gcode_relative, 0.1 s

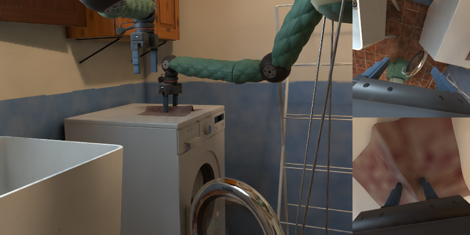R 837 -544 864, 5 -2 -100, -31 -95 0, 49. L 712 -94 1062, 0 0 -100, 0 -100 0, 110. Camera 81 1062 1091, 41 -90 -15, -91 -41 -3

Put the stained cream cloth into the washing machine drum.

T1 G91 G1 X-0.8 Y-0.1 Z0.0 A0.0 B0.0 C0.0 S44.0
